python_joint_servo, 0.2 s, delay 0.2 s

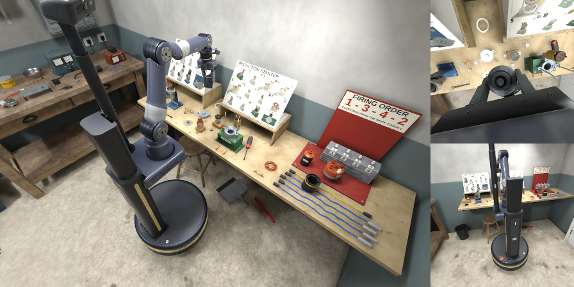R joints -6 25 69 -4 83 -1, 531 30 1159, 6 -7 -100, 12 -99 7, 56. Torso joints 536. Base. Camera -321 -719 1771, 53 44 -73, 63 -77 0
arm.servo_j([-0.097, 0.434, 1.203, -0.074, 1.454, -0.019])
arm.gripper.move(0.056)
torso.move(0.536)
base.move(0.000, 0.000, 0.000)

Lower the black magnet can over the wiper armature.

arm.servo_j([-0.336, 0.348, 1.263, -0.067, 1.344, 0.135])
arm.gripper.move(0.046)
